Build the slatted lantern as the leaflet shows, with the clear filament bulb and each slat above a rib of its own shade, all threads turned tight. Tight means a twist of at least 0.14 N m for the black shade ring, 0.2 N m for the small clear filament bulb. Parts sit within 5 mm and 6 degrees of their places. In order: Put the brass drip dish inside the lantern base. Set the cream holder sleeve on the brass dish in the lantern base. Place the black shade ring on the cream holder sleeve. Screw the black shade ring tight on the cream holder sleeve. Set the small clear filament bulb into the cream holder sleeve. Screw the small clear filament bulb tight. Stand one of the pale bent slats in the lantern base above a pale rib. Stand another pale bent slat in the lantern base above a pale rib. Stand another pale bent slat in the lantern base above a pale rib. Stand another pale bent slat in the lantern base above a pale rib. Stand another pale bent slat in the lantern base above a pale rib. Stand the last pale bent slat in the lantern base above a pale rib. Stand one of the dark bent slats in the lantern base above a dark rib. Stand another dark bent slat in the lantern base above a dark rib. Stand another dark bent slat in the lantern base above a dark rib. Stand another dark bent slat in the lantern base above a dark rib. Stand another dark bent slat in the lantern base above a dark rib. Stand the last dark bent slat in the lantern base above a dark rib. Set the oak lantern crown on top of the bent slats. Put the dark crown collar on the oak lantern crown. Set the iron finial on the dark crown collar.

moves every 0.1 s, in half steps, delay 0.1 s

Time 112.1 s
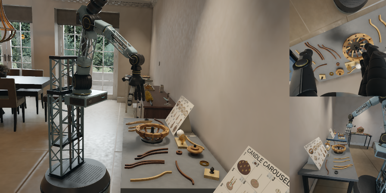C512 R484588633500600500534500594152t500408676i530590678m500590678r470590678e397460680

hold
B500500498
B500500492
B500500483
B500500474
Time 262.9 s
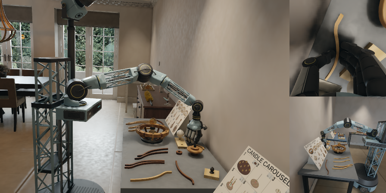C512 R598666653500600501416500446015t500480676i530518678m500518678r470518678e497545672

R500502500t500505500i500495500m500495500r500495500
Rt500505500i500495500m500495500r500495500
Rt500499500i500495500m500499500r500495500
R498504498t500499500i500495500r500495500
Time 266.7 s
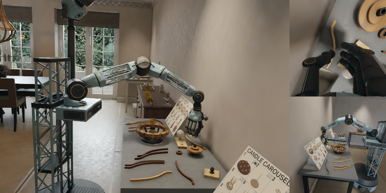C512 R598649652500600501414500448015t500480676i530518678m500518678r470518678e494534672

R500526514
R500512506500502498500
R498506502
hold
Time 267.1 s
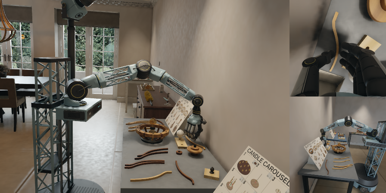C512 R598656656500600501412500453015t500480676i530518678m500518678r470518678e495538674

hold
hold
R500510500e504514506
R502524500
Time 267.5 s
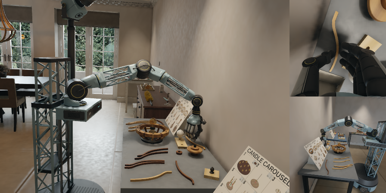C512 R598656656500600501412501453015t500480676i530518678m500518678r470518678e495538674

R500536500
R500534498
R500530498
R500522500
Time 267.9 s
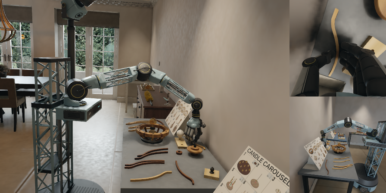C512 R598663656500600501412501453015t500480676i530518678m500518678r470518678e496543675

R500510500
hold
hold
R500502500t500504500i500497500m500496500r500496500
Rt500505500i500495500m500495500r500495500
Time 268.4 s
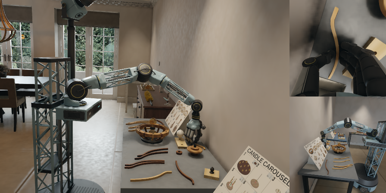C512 R598665656500600501412501453015t500480676i530518678m500518678r470518678e496544674

R500502500t500505500m500495500r500495500
R500502500t500505500i500495500m500495500r500494500
Rt500501500i500495500m500499500r500494500
Ri500495500r500494500
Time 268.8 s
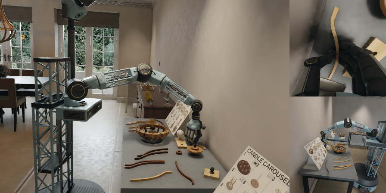C512 R598666656500600501412501453007t500484676i530513678m500514679r470513678e496545674

Rt500500499i500495500r500500499
R500504500t500505498i500499499m500496499r500498499
R500502500t500510496i500498498m500495498r500496498
R500494500t500512496i500498498m500494498r500494498
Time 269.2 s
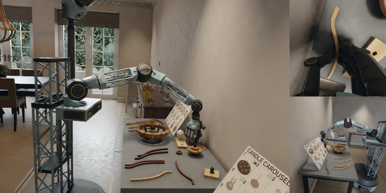C512 R598666656500600501412501453007t500483676i530510678m500513678r470511678e496545674

R500482500i500497498
R500464498i500496498
R500452492500498500500m500494498
R501438468500492502500
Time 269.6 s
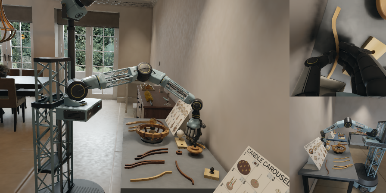C512 R598662656500600501412501453004t500485676i530511678m500513678r470510678e496542674

R502428440500484502500
R499430410500476500500
R493444390500472500500
R486460378500470500500e504462440
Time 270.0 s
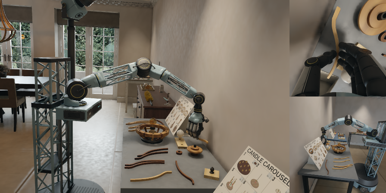C512 R598648645500600501417501444004t500485676i530511678m500513678r470510678e495533668

R480472375500468500500
R472480375500466500500
R464488375500466500500
R456494377500466500500
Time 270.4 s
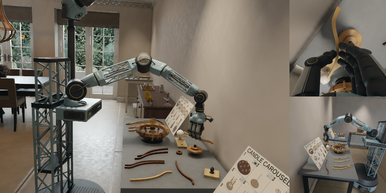C512 R594642619500600501433501426004t500485676i530511678m500513678r470510678e496525654

R448500382498464500500
R438502386498464500500
R433506390500464502500e488466442
R425508394500462502500
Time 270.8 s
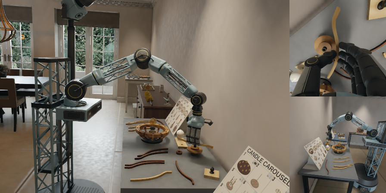C512 R584642594500600501454501411004t500485676i530511678m500513678r470510678e494516640

R419512400500462500500
R411516409500462500500
R405516413498464500500
R400518421498464502500
